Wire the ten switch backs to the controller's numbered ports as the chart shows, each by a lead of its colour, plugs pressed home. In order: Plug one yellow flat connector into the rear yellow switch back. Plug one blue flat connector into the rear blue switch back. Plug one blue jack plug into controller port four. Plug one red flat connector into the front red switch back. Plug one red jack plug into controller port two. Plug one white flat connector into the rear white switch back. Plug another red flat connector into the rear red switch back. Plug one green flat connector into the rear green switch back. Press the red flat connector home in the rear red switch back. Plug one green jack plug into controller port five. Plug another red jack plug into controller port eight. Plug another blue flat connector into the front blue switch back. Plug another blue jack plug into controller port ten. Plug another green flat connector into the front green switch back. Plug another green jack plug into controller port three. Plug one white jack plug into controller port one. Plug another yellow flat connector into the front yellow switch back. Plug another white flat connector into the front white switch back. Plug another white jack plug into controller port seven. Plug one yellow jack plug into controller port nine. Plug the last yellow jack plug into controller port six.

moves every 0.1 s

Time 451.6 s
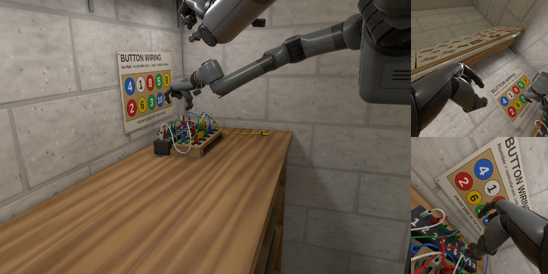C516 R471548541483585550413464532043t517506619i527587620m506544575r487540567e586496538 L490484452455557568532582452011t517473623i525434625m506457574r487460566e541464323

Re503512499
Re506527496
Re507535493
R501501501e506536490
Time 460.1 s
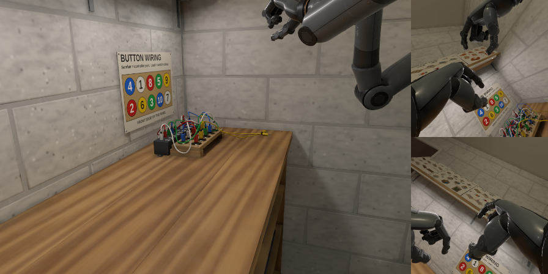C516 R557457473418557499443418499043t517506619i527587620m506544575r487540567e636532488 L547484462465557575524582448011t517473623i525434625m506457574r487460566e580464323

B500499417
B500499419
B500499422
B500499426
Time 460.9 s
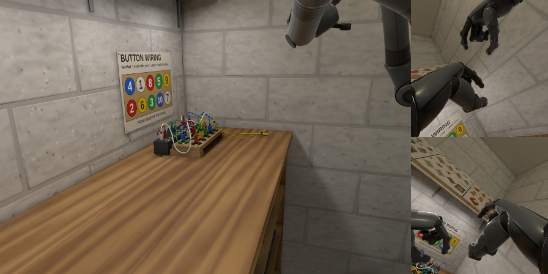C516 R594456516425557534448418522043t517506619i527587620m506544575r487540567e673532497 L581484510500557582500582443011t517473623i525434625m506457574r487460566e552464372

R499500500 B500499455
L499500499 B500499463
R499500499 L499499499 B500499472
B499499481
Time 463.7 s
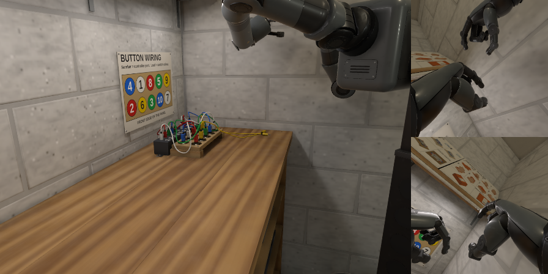C516 R562457573425557533448418522043t517506619i527587620m506544575r487540567e643532555 L549484567499557582501582443011t517473623i525434625m506457574r487460566e522464431

hold
hold
B500500500
Le499505500
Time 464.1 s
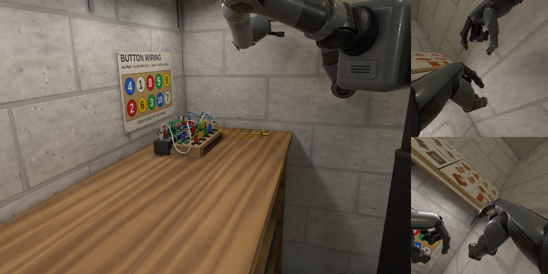C516 R562457573425557533448418522043t517506619i527587620m506544575r487540567e643532555 L549484567499557582501582443011t517473623i525434625m506457574r487460566e522464431

hold
Le498510499
L501499500e497514499
Le497516499
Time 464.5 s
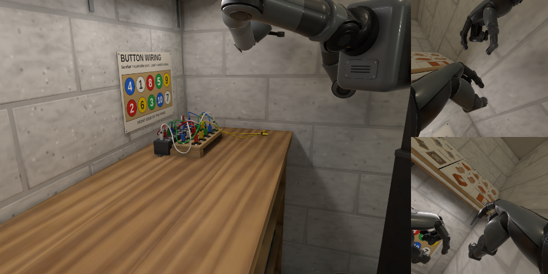C516 R562457573424557533448418522043t517506619i527587620m506544575r487540567e643532555 L549484567499557582501582443011t517473623i525434625m506457574r487460566e521468430

Le497517500
Le497520500
L501501500e497523501
Le497527501
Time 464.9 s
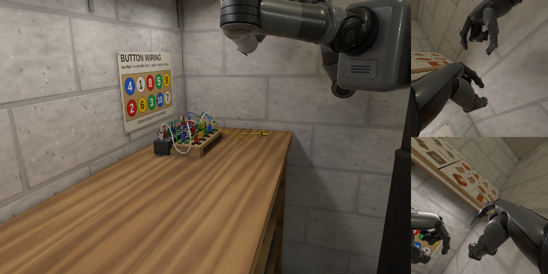C516 R562457573424557533448418522043t517506619i527587620m506544575r487540567e643532555 L549484567499557582501582443011t517473623i525434625m506457574r487460566e520476430

L501500500e497528500
Le498528502
Le499529504
Le501531504
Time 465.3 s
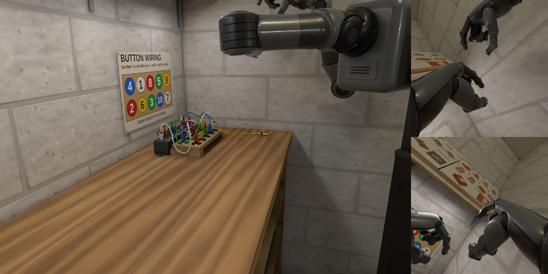C516 R562457573425557533448418522043t517506619i527587620m506544575r487540567e643532555 L549484567499557582501582443011t517473623i525434625m506457574r487460566e519488431

Le502531504
Le503531505
L501501500e503526505
Le502513504
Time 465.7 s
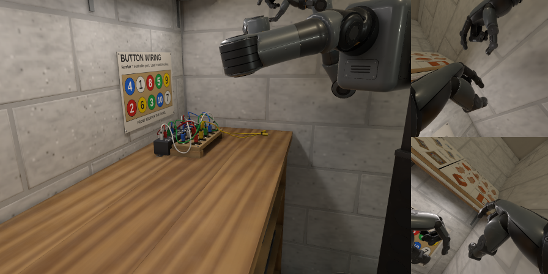C516 R562457573425557533448418522043t517506619i527587620m506544575r487540567e643532555 L549484567499557582501582443011t517473623i525434625m506457574r487460566e520501432

hold
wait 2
Lt500501500i500499500
Lt500507502i501491502
Lt499520502i502478502
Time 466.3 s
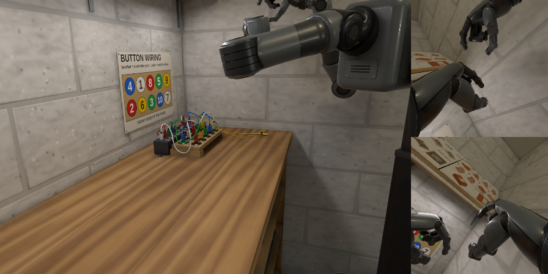C516 R562457573424557533448418522043t517506619i527587620m506544575r487540567e644532555 L549484567498557582501582443015t517475624i525431626m506457574r487460566e520502433

Lt500530500i503469500
Lt501530497i503472497
Lt501521496i502483496
hold
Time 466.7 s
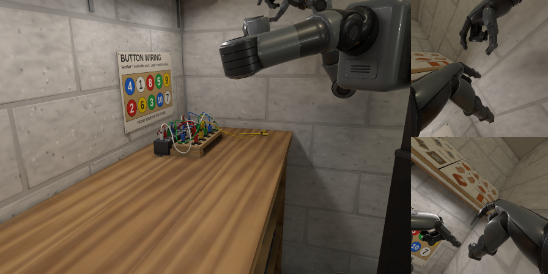C516 R562457573424557533448418522043t517506619i527587620m506544575r487540567e644532555 L549484567498557582501582443065t517509623i529397625m506457574r487460566e520502433

hold
hold
hold
L501506501497500499500t500490502i500502500
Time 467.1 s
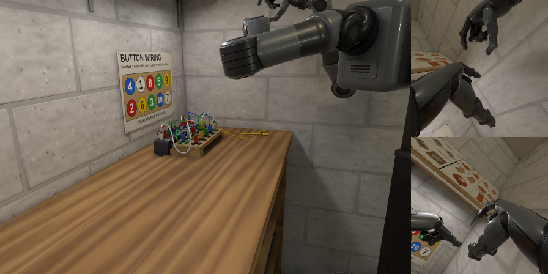C516 R562457573424557533448418522043t517506619i527587620m506544575r487540567e644532555 L549484567499557582501582443069t517512622i529398625m506457574r487460566e520502433

L502514503494499497500t499484501i499508500
L503525505490499494500t500483497i499510500
L504536507485499491500t500486491i499509499
L505548510480500489500t500487485i499509492
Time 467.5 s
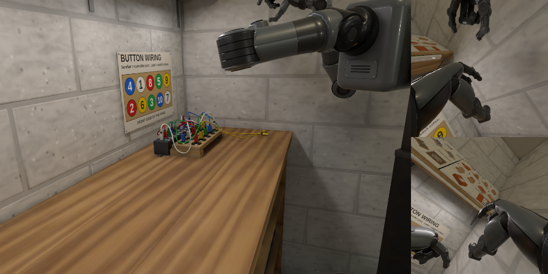C516 R562457573425557533448418522043t517506619i527587620m506544575r487540567e643532555 L551498569504571570510570429041t517491617i527410625m506457574r487460566e519498435

L506556512477501488500t500489488i499511486
L505560513475504488500t500490493i499511485
L505562513474507489500t500490498i499510491
L505561512475510490500t500489500i499510497
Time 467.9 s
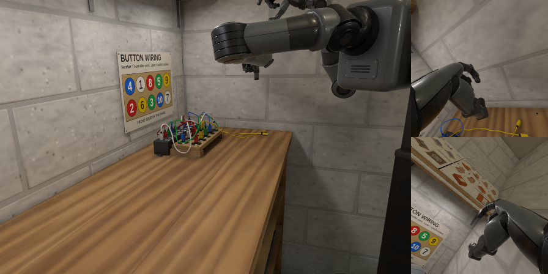C516 R562457573425557533448418522043t517506619i527587620m506544575r487540567e643532555 L554525574523590538513536408020t517478608i526426609m506457574r487460566e515493446

L506562513476512490500i499511500
L506561513478514491500t500503500i500501500
L506562513480516492500t501500498i500503498m500500498r500500499
L506561513482515492500t500503500i500504500m500500501r500500501
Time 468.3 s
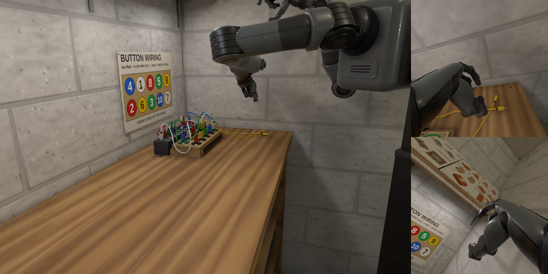C516 R562457573425557533448418522043t517506619i527587620m506544575r487540567e643532555 L557553578539592502494505400013t518475607i526432608m506456574r487460566e515493464

L508558512485514493500t500498500m500500501r500500501
L508554510489511496500t500497501
L507550508493507498500t501495499i500503498m500500499r500500499
L505541506496504499500t500499500i500501500m500499500r500500499
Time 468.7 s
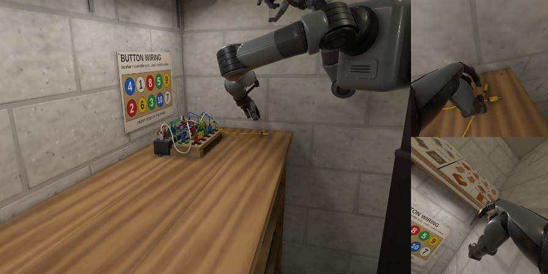C516 R562457573425557533448418522043t517506619i527587620m506544575r487540567e643532555 L560576582544588482479491403008t518471607i525437608m506456574r487460566e521505481

L504532504t500500499i500502499
L502521503t500496498i500505498m500500498r500500498
L502513501t499499500i500499500m500501500r500500501
L501505501m500500501r500500501e500499502
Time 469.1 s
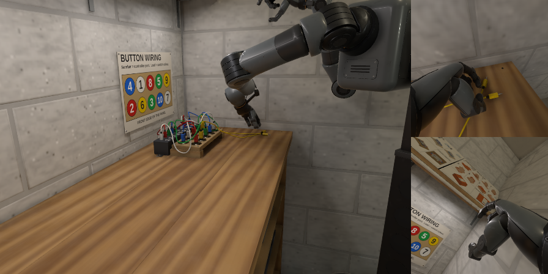C516 R562457573425557533448418522043t517506619i527587620m506544575r487540567e643532555 L561583583544588481478490403004t518469606i525440607m506456574r487460565e524510484

hold
Lt500501501
hold
hold
L502502498
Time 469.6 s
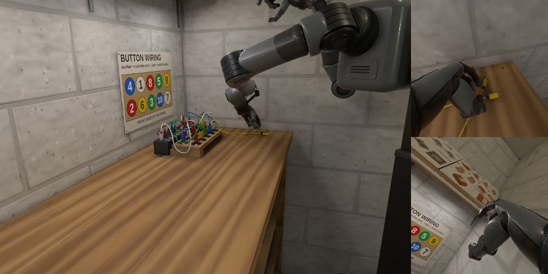C516 R562457573424557533448418522043t517506619i527587620m506544575r487540567e643532555 L562584583544588481479490403008t517471608i525437608m506456575r487460567e524510485

L505504497
L510507495500499500500
L513510493500498500500
L512511493
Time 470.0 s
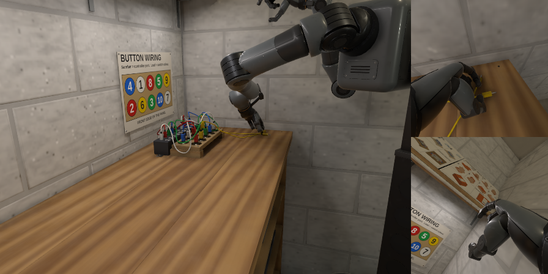C516 R562457573424557533448418522043t517506619i527587620m506544575r487540567e643532555 L566587580544588482480490402008t517471608i525437608m506456575r487460567e524511483

L509510494501499500500
L506510496
L502509499
L501507501
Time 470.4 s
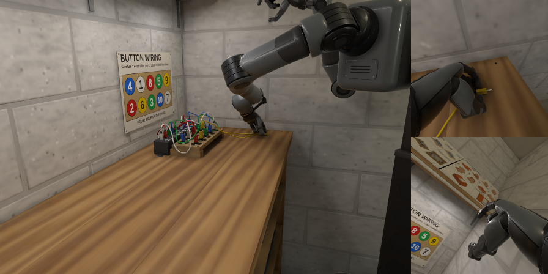C516 R562457573424557533448418522043t517506619i527587620m506544575r487540567e643532555 L568591579544588483481491402008t517471608i525437608m506456575r487460567e524513483

L500505500
Li500500501
hold
L500502500
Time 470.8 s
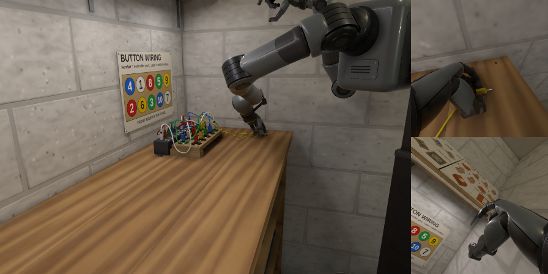C516 R562457573424557533448418522043t517506619i527587620m506544575r487540567e643532555 L568592579544588484481491402008t517471608i525437609m506456575r487460567e525514483

Li500499500m500501500
Lt500497500i500503500
L499502500499503500500t500495500i499505500
L499502500499506500500
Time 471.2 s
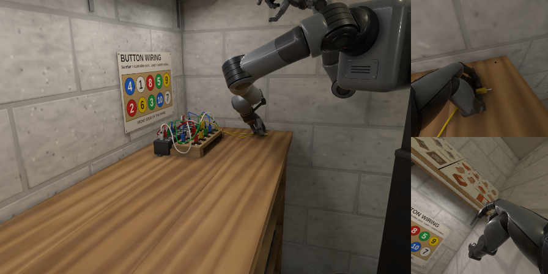C516 R562457573424557533448418522043t517506619i527587620m506544575r487540567e643532555 L568592579544588483479491403004t517469608i525440609m506457575r487460567e525514483

L500502500t500497500i499505500m500499500
L500502500499502500500t500501499i500502499
Lt501495497i500507496m500500498r500500498
Lt501489495i499512493m500500497r500500497
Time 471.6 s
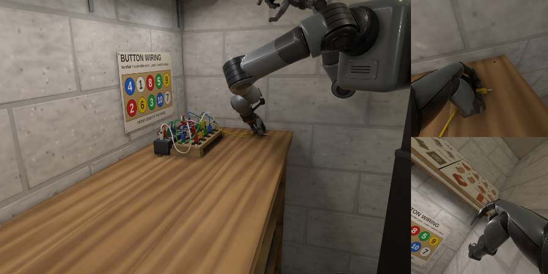C516 R562457573424557533448418522043t517506619i527587620m506544575r487540567e643532555 L568592579543588481475491404001t517467607i525444608m506456574r487460565e526514484

Lt502487494i499512493m500500497r500500497
Lt502487494i499512493m500500497r500500497
Lm500500497r500500497
Lm500500497r500500497
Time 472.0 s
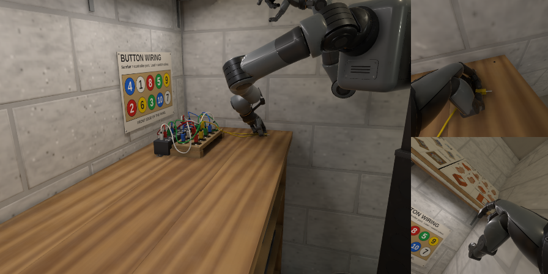C516 R562457573424557533448418522043t517506619i527587620m506544575r487540567e643532555 L568592579543588480475491404000t516466607i525445608m506456570r487460562e526514484

Lt503487494m500500497r500500497
hold
Li499512493m500500497r500499497
hold
Lm500500497
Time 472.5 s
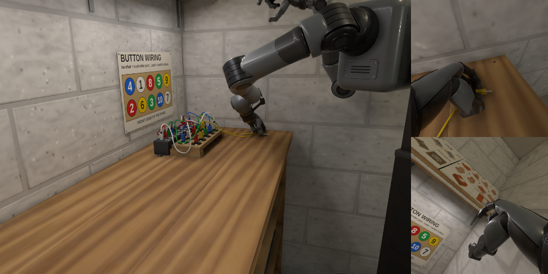C516 R562457573424557533448418522043t517506619i527587620m506544575r487540567e643532555 L568592579543588480475491404000t516466607i525445608m506456566r487459558e526514484

L500499500t503486494r500499499
L500495499
L499486500m500499499r500499499
L496477500500499501500
